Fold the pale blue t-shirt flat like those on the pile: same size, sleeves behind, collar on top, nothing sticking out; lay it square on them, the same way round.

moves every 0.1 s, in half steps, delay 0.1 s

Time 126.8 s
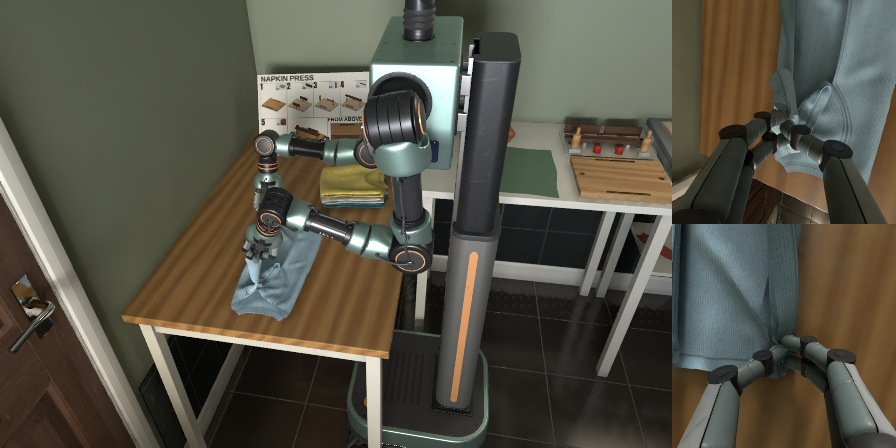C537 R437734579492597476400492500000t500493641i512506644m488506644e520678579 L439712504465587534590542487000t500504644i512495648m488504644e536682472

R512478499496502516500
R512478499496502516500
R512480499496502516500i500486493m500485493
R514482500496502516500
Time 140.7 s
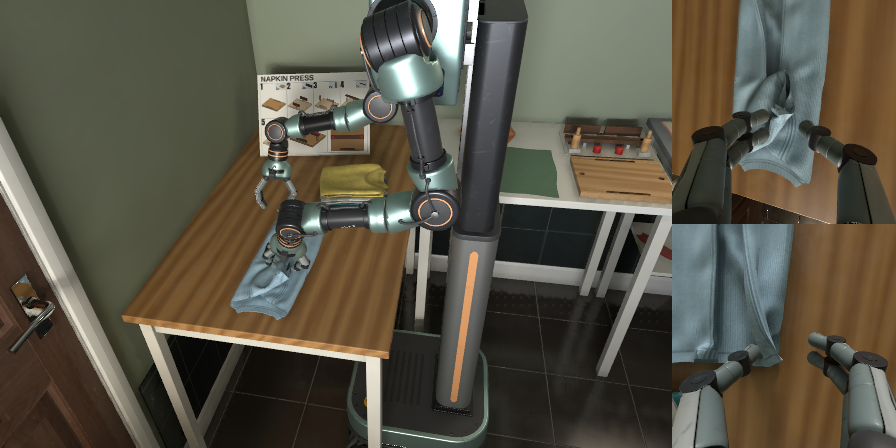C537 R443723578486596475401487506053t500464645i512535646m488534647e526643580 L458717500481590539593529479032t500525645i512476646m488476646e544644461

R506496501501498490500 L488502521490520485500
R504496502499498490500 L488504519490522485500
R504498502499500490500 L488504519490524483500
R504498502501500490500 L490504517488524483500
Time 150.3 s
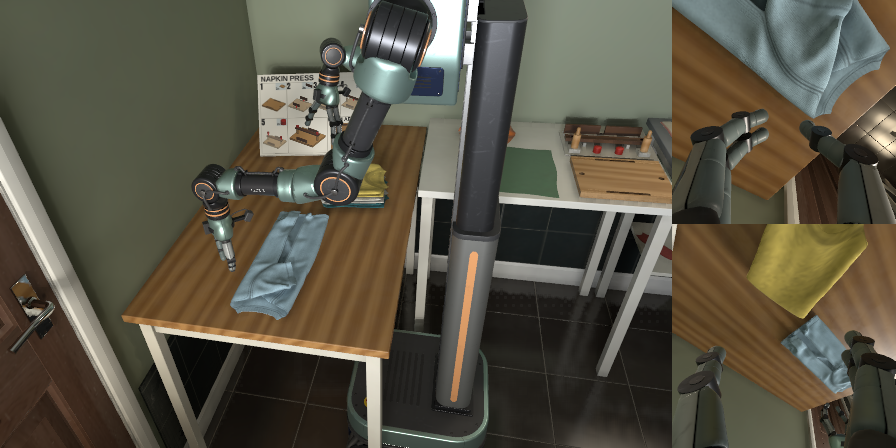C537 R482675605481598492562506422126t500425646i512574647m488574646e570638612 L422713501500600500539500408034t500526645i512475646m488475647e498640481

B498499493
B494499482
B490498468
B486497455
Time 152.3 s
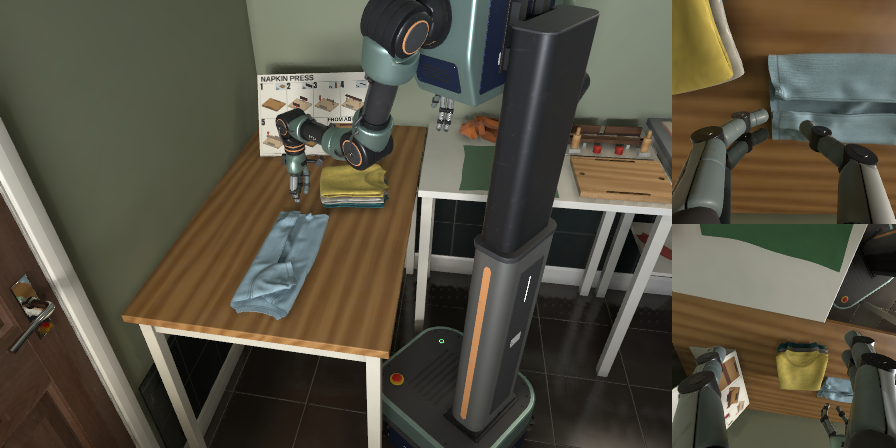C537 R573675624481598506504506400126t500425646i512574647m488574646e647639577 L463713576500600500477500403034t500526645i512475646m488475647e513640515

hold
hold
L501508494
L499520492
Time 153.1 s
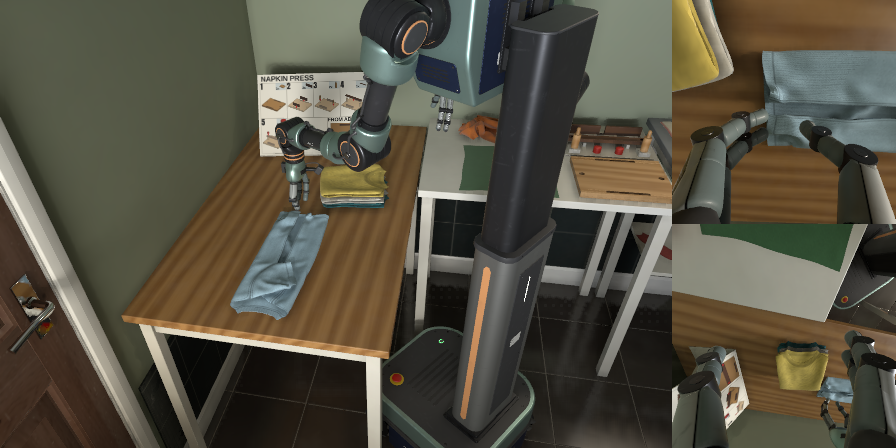C537 R573675624481598506504506400126t500425646i512574647m488574646e647638577 L463719574500600501477501403034t500526645i512475646m488475647e512641514

L499534494
L500532496
L500528496
L500524498
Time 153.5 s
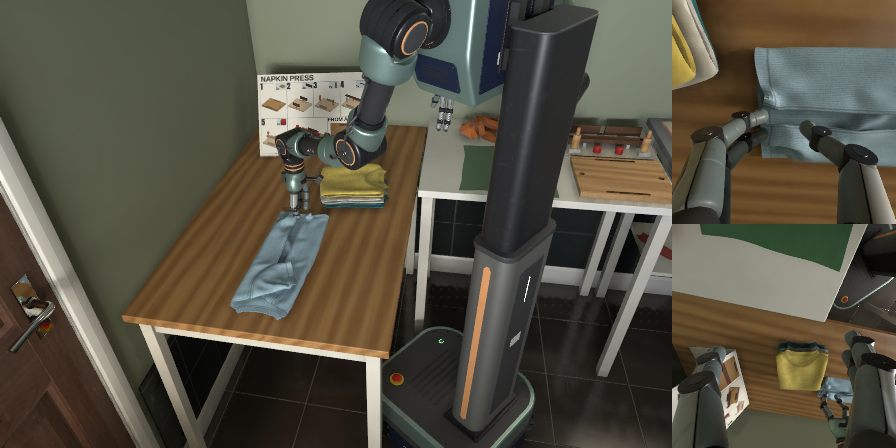C537 R573675624481598506504506400126t500425646i512574647m488574646e647638577 L462727573501600501478502402034t500526645i512475646m488475647e509640515

L500520498
L500514498
L500506498
hold
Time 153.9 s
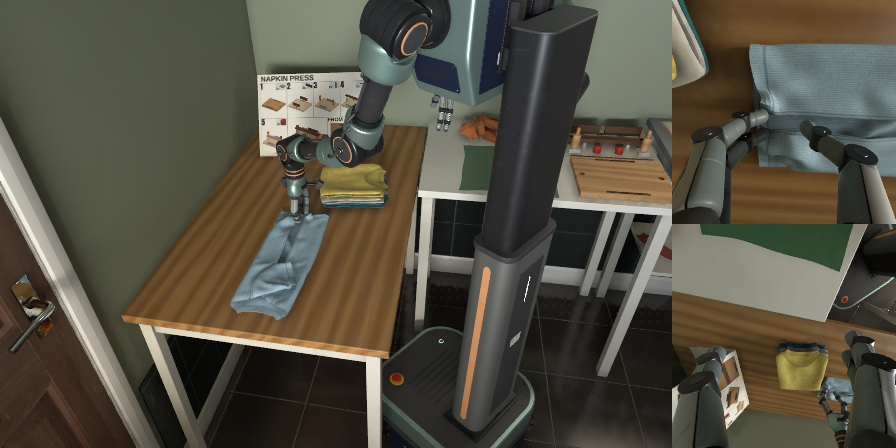C537 R573675624481598506504506400126t500425646i512574647m488574646e647638577 L462731573501600501478502402034t500526645i512475646m488475647e507639516

hold
L502500498
L502502498
R500498498 L500504498
L500504500
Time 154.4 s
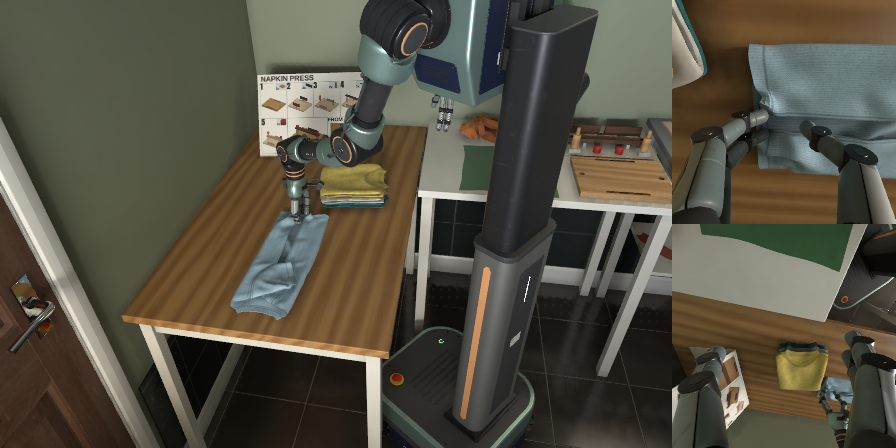C537 R573675624481598506504506400126t500425646i512574647m488574646e647638577 L462731573501600502478502402034t500526645i512475646m488475647e507639516

L500504498
L502504498
L500504498
L500504498
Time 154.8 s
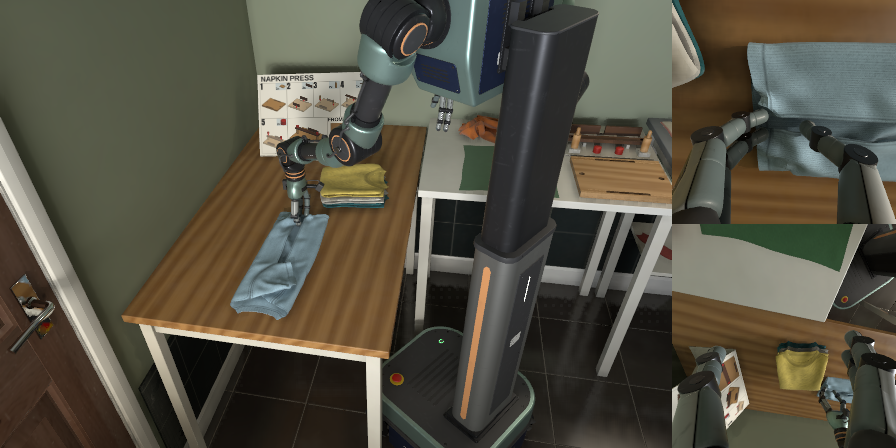C537 R573675624481598506504506400126t500425646i512574647m488574646e647639577 L462733573501600502478502402034t500526645i512475646m488475647e506638517

L500504498
hold
hold
L500500498
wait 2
Li500500501
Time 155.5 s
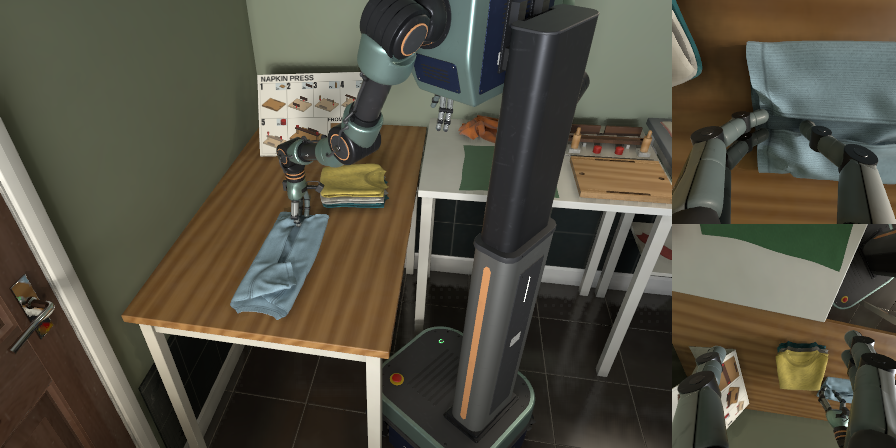C537 R573675624481598506504506400126t500425646i512574647m488574646e647639577 L462733573501600502478502402033t500526645i512475647m488475646e506638517

L500502496m500499500
hold
L500502498
L500504498m500499501
hold
hold
Lm500498501
Li500499500
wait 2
L500504496t500495500i500504500m500505500
L501504494
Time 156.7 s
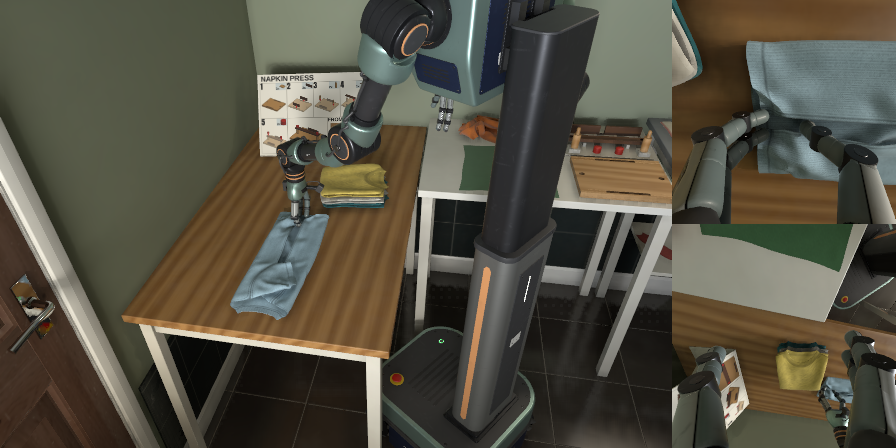C537 R573675624481598506504506400126t500425646i512574647m488574646e647639577 L462733573501600502478502402033t500526645i512475646m488476647e506638517

L499504492t500495500
L499504490t500495500i500504500m500505500
L499504488t500495500i500504500m500505500
L501504488t500495500
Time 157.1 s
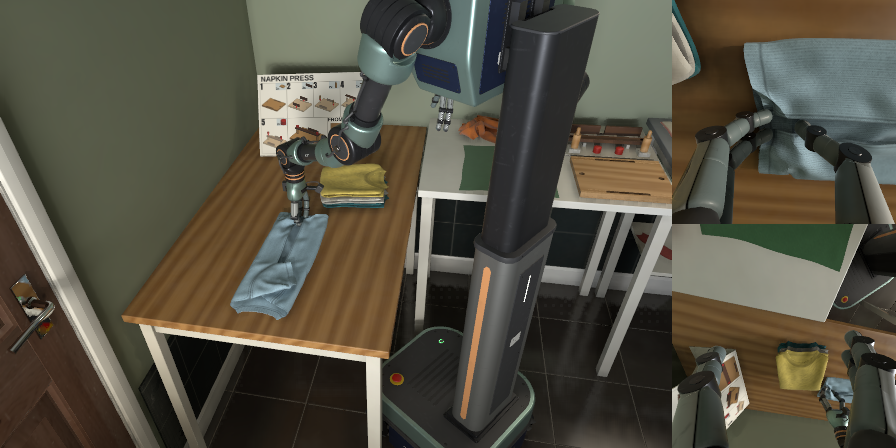C537 R573675624481598506504506400126t500425646i512574647m488574646e647639577 L462734573501600502478502402022t500520645i512480646m488481646e506638517

L501504488t500495500i500504500m500505500
L501504490t500495500
L501506490t500495500i500504500m500504500
L501506490t500495500m500505500
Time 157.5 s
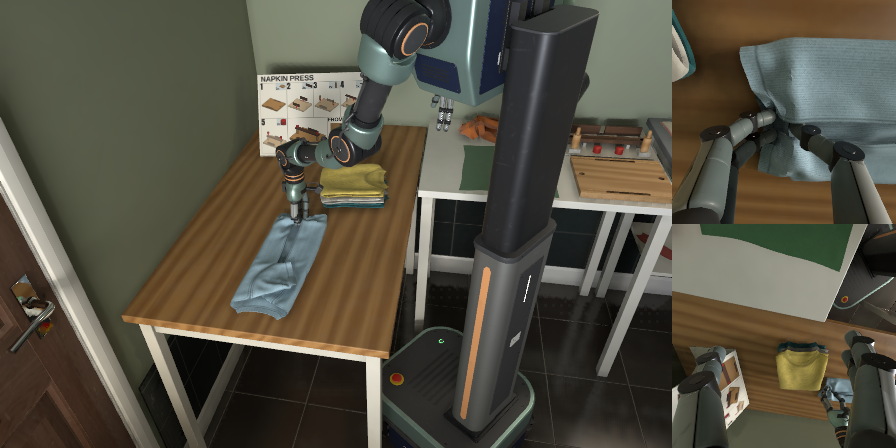C537 R573675624481598506504506400126t500425646i512574647m488574646e647639577 L462734572500600502478502402013t500514646i512483646m488485646e506639516

L501504488t500495500i500504501
L501504488t500495500m500505500
L501506490t500495500i500504500m500505500
Lt500494500i500505500m500505500
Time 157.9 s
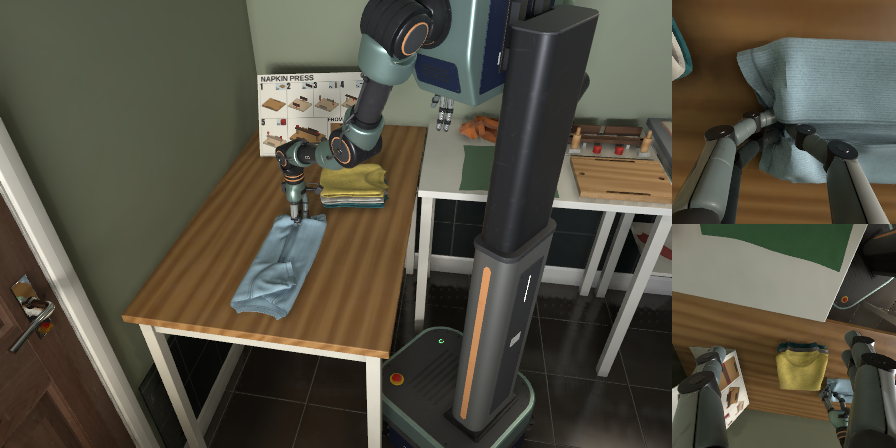C537 R573675624481598506504506400126t500425646i512574647m488574646e647639577 L462733571500600502478502402005t500510646i512486647m488488647e506639515

Lt500494500i500505500m500505500
L501504492t500493499i500505500m500506500
Lt500498499i500506500m500502500
Li500506499m500501499
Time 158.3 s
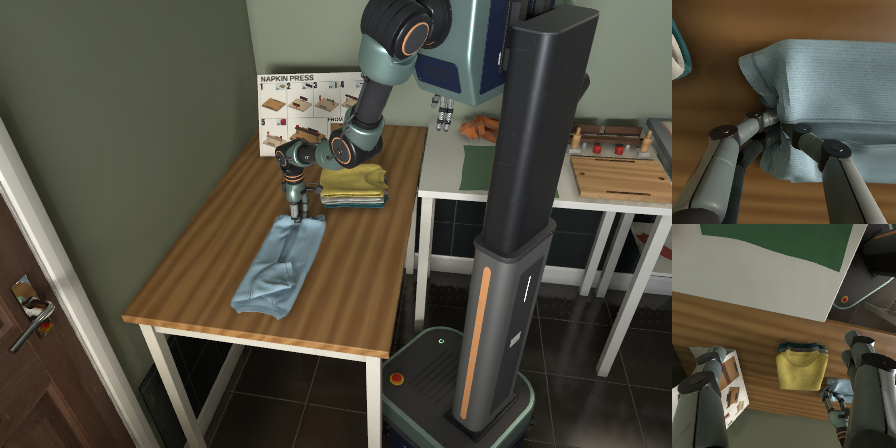C537 R573675624481598506504506400126t500425646i512574647m488574646e647639577 L461733571500600502478502402000t500506647i512488647m488490648e506639515

Li500507499
Li500507499
Lt500492497i500505498m500507498
Lt500482491i500512494m500514494
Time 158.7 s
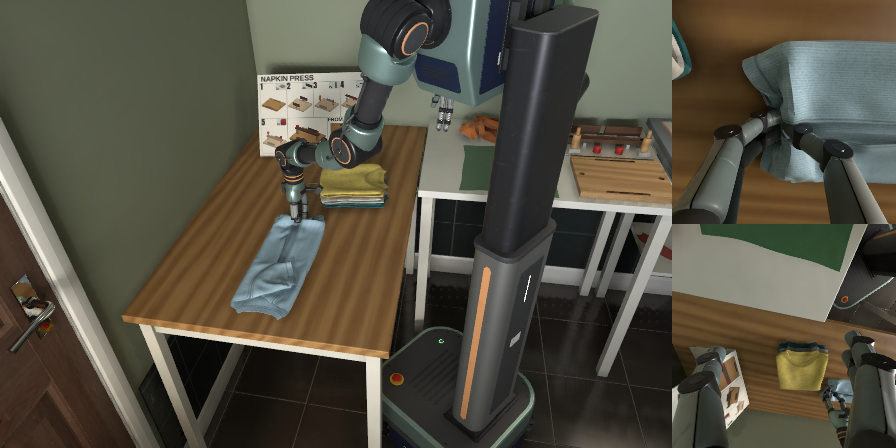C537 R573675624481598506504506400126t500425646i512574647m488574646e647639577 L461733571500600502478502402000t500507646i512492647m488490647e506639515

Lt500474484i500518490m500520490
Lt500474483i500519490m500521489
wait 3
Lt500476485
hold
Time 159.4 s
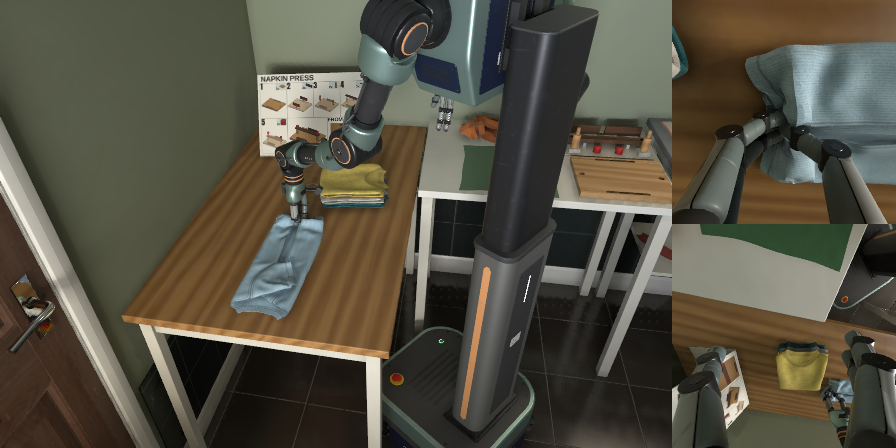C537 R573675624481598506504506400126t500425646i512574647m488574646e647639577 L461734570500600502478502402000t500503645i512496645m488492646e506639515

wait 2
L500492498
L502486496
L502482496
L503480494502500500500
L501476494504500500500t500483489i500511494m500516492
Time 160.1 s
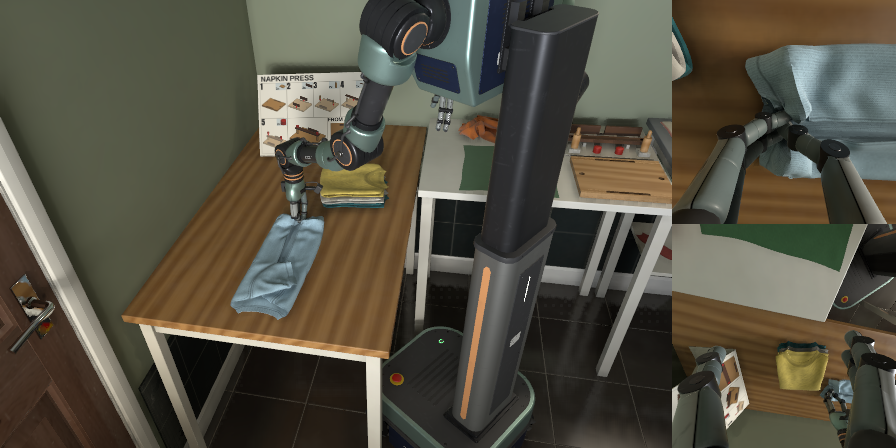C537 R573675624481598505504506400126t500425646i512574647m488574646e647639577 L462732570501600501478502402000t500497642i512501643m488496645e508640513

L499476492504500498500
L499474492504500498500t500484489
L497474490504500498500i500512494
L497476488506500499500
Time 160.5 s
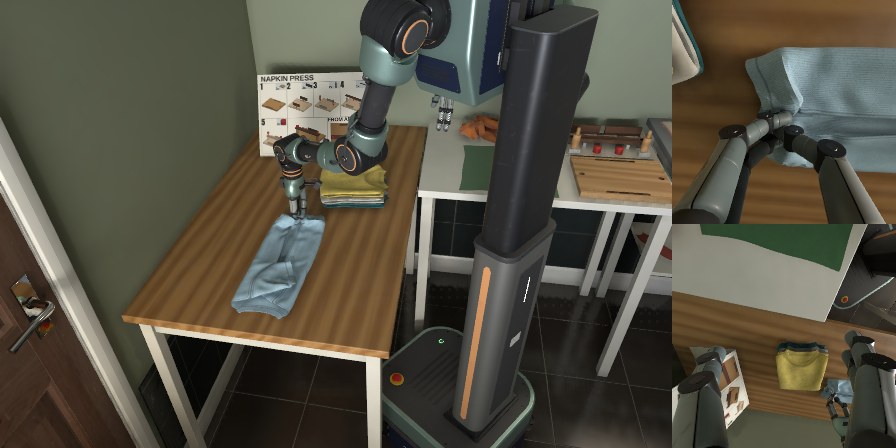C537 R573675624481598506504506400126t500425646i512574647m488574646e647639577 L461727569501600504478504402000t500496641i512500643m488501643e509642510

L497474488506500499500
L499474488506500499500
L498474486508500499500t500491494i500507497m500507497
L496474481508500497500t500495497i500504499m500504499
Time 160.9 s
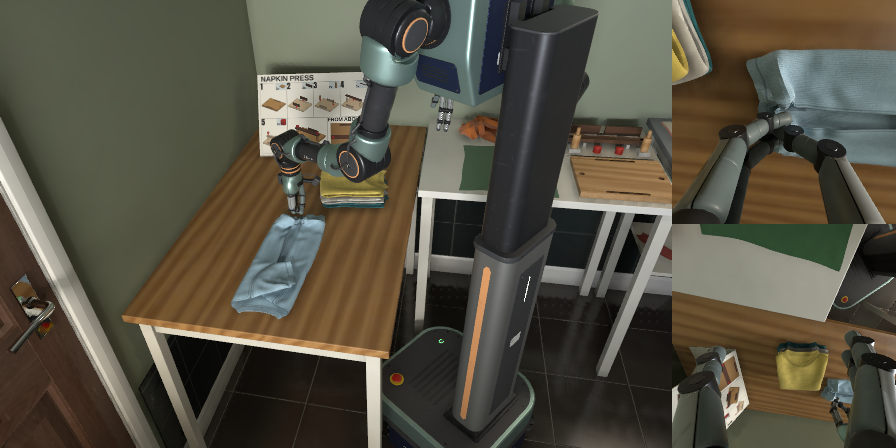C537 R573675624481598506504506400126t500425646i512574647m488574646e647639577 L461722567502600508478509403000t500496641i512500643m488501643e511643505

L496472479508500497500t500500499i500500501m500500501
L495470475510500497500t500504501i500496502m500496502
L495472473512502497500t500507502i500494503m500493503
L493476469510502497500
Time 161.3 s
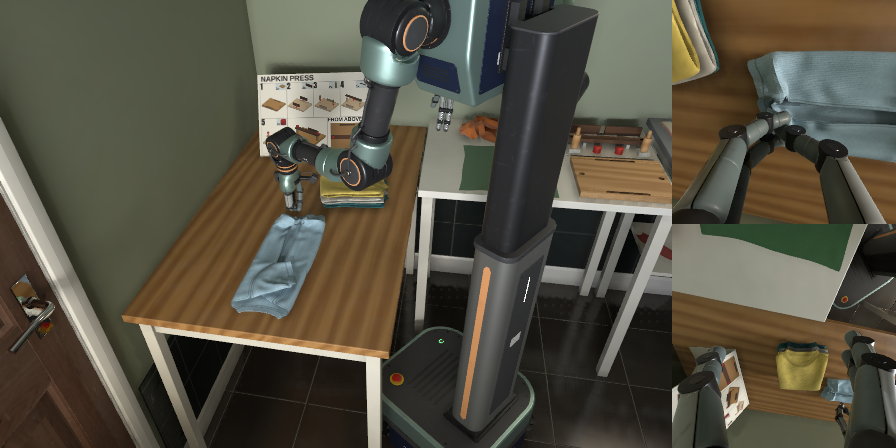C537 R573675624481598505504506400126t500425646i512574647m488574646e647639577 L460716563503599515479515404000t500498642i512499644m488501644e511644497

L493480469510500497500
L493486469510500497500t500505501
L494494467510500497500t500506501i500494502
L492498465510500499500m500493502
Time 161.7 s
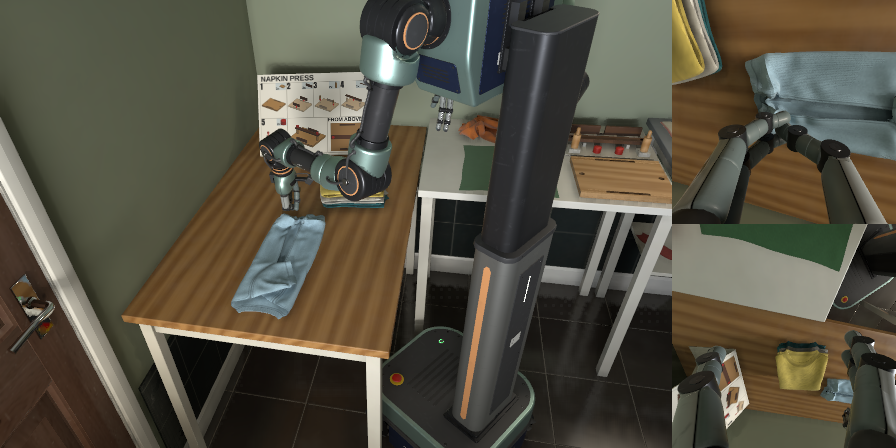C537 R573675624481598506504506400126t500425646i512574647m488574646e647639577 L459712558505597522478523405000t500499642i512499644m488500644e510645487

L492500463510500499500t500506502
L492498463510500497500t500506502i500493503m500492503
L494498463508500497500t500507502i500492503
L497498475m500491504
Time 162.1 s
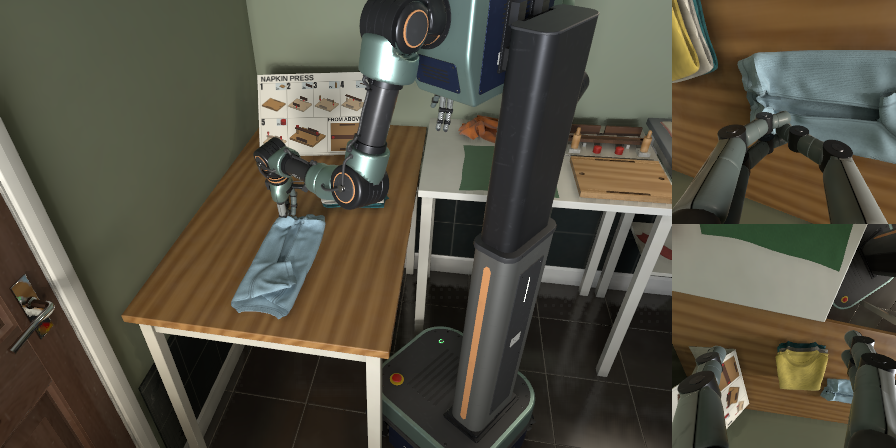C537 R573675624481598506504506400126t500425646i512574647m488574646e647639577 L457712551507595529479530407000t500500641i512499644m488500644e507644477

Lt500507502
Lt500507502i500491504
Lm500490504
Lt500508502i500490504
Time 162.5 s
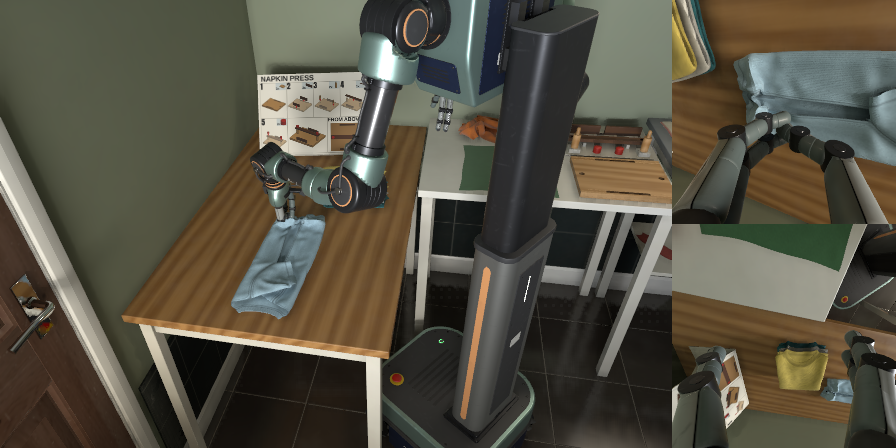C537 R573675624481598506504506400126t500425646i512574647m488574646e647639577 L456712548507595531479532408000t500500640i512499644m488500644e506643473

L502500504t500515504i500484505m500484505
L505504511496500502500t500527505i500477504m500477505
L506506517494500501500t500530503i500475501m500470502
L508506523492500503500t500522501
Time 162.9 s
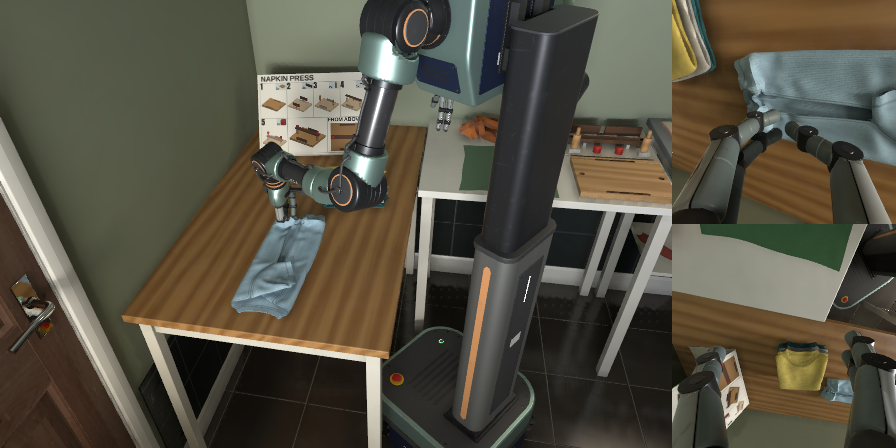C537 R573675624481598506504506400126t500425646i512574647m488574646e647639577 L456712549507595530479531407011t500514643i512484648m488487648e507643475

L507506527492500503500t500511500m500487499
L511506527490500503500t500503500i500497499
L511506529490500503500i500500499m500500499
L511508531488500503500t500499500i500501499
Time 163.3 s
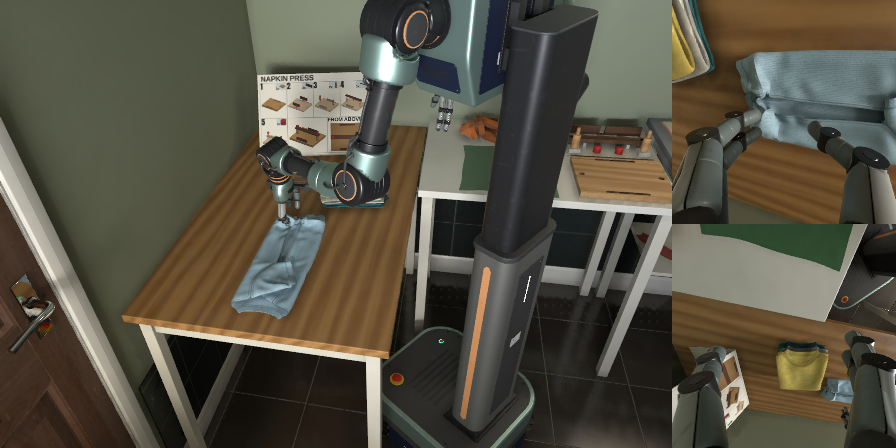C537 R573675624481598506504506400126t500425646i512574647m488574646e647639577 L458714554505597524478525406051t500535645i512466648m488467648e509645483

L508508533488500503500i500501499
L510508533488498503500t500498501
L510510533488498503500m500501500
L510510533490500503500
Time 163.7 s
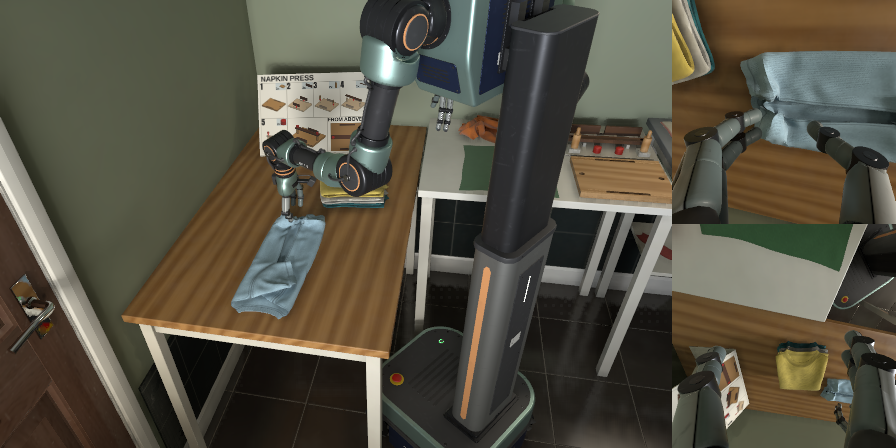C537 R573675624481598506504506400126t500425646i512574647m488574646e647639577 L460716561504599515478516404049t500534645i512468647m488468647e511645495

L509508531489500505500i500501500
L509506527490500503500t500499500
L509506525490500503500
L508506523492500503500
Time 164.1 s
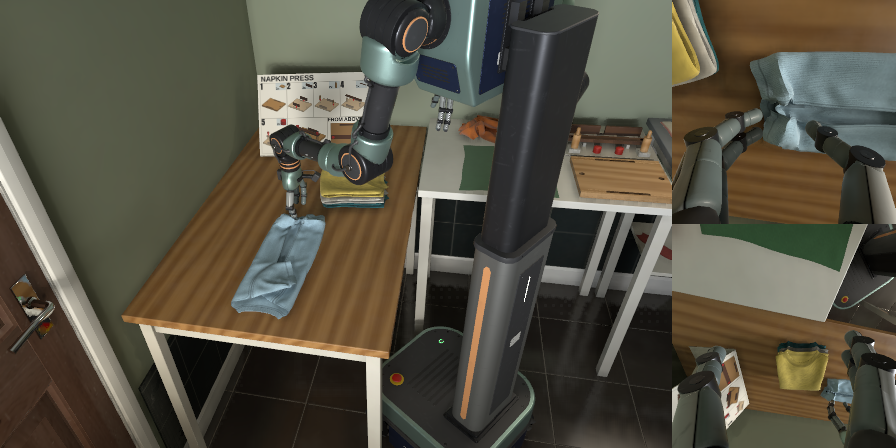C537 R573675624481598506504506400126t500425646i512574647m488574646e647639577 L461718567502600508478508403047t500533645i512468647m488468647e512643505

L508506521494500501500
L504502515496500502500
L503500506
hold
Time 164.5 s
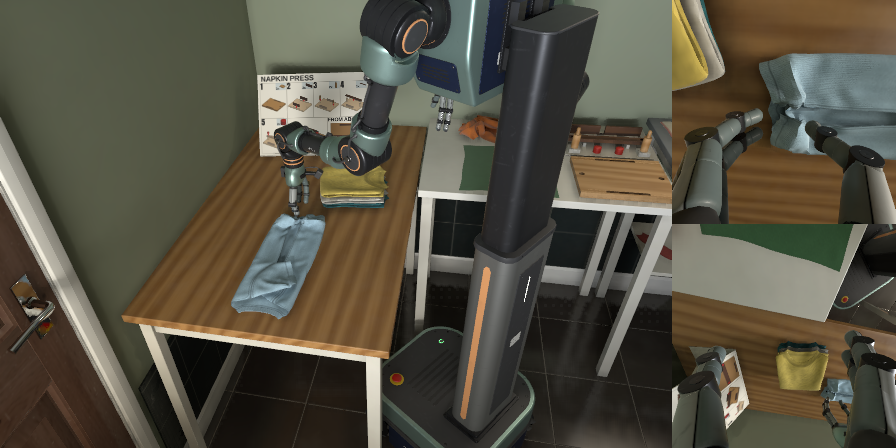C537 R573675624481598506504506400126t500425646i512574647m488574646e647639577 L463720572501600503478503402046t500532645i512469647m488468647e512642511

hold
hold
L500500498
L500502496
L501504492498500500500
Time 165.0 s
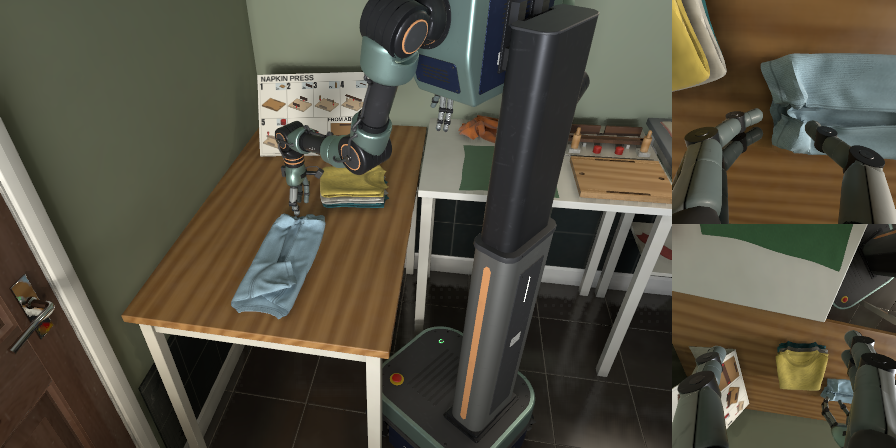C537 R573675624481598506504506400126t500425646i512574647m488574646e647639577 L463720572500600502478502402046t500532645i512469647m488468647e512641512

L501506488
L502510486
L502514486
L502516486
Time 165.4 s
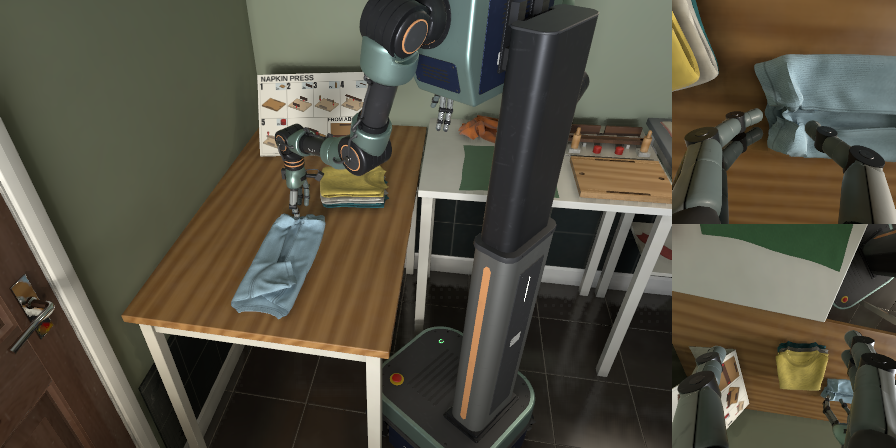C537 R573675624481598506504506400126t500425646i512574647m488574646e647639577 L463722570500600501478501402046t500532645i512469647m488468647e512642511

L501516490
L501520492
L500522496
L500522496
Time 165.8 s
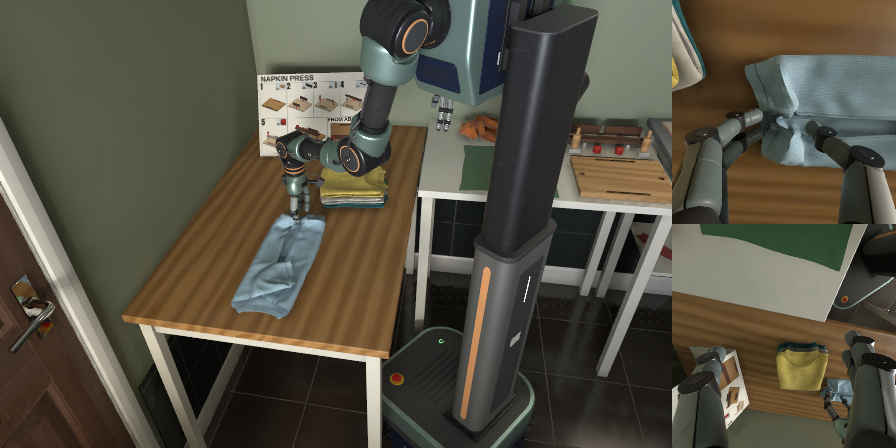C537 R573675624481598506504506400126t500425646i512574647m488574646e647639577 L463726568500600501478501402046t500532645i512469647m488468647e511642510

L500520496
L500518496
L500516498
L500514498
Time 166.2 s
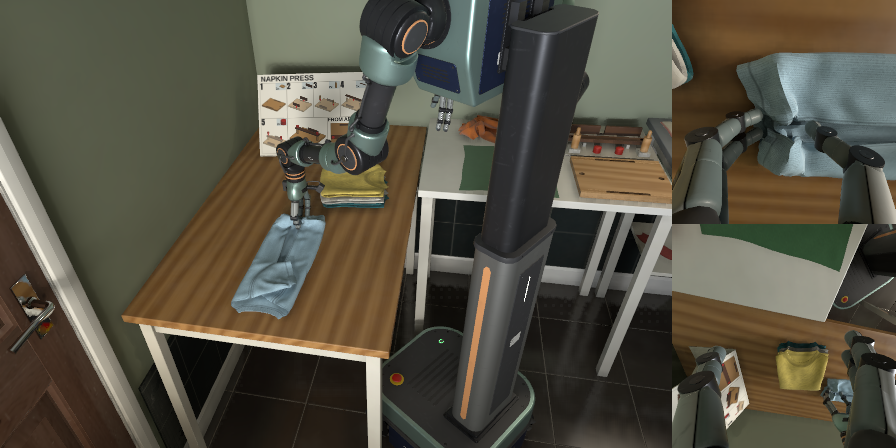C537 R573675624481598506504506400126t500425646i512574647m488574646e647639577 L463731568500600501478501402046t500532645i512469647m488468647e510641511

L500510498
L500506498
hold
hold
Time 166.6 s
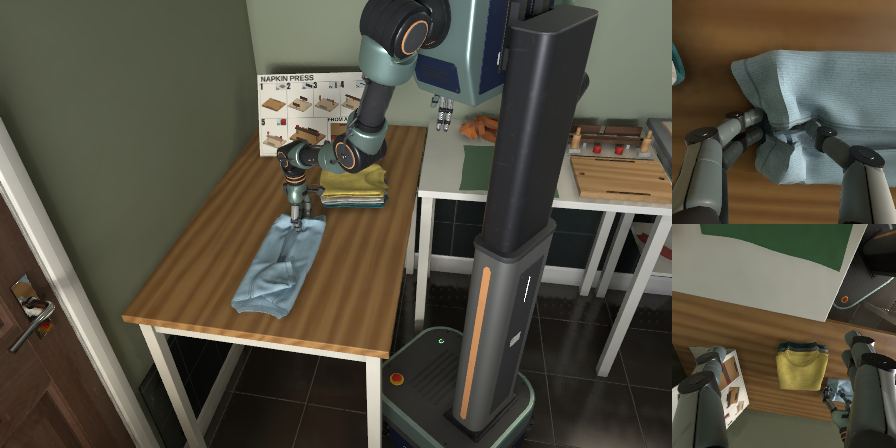C537 R573675624481598506504506400126t500425646i512574647m488574646e647639577 L463733568500600501478501402046t500532645i512469647m488468647e509641512

hold
L500500498
L500502498
L500502500
L502504498
L502504498
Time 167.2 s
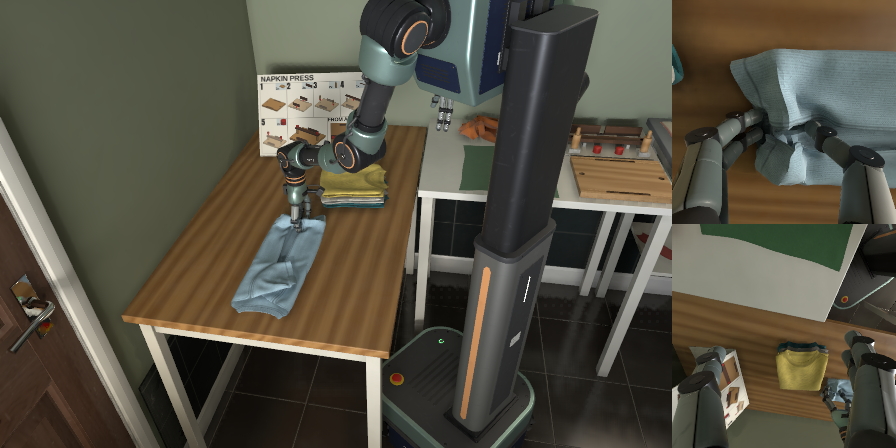C537 R573675624481598506504506400126t500425646i512574647m488574646e647639577 L463733568500600501478502402046t500532645i512469647m488468647e509641512

hold
L502504498m500501499
hold
hold
Lt500496500i500504500m500504500
